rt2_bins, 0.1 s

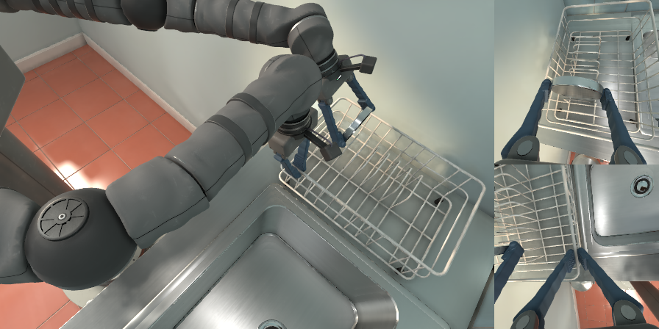R 713 -91 124, 25 -6 -97, -71 -69 -14, 4. L 865 9 153, 58 -32 -75, -70 -67 -26, 106. Camera 538 -395 664, 10 51 -86, 99 -9 7

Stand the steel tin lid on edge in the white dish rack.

0 128 128 128 128 128 128 255 128 128 129 128 128 128 74
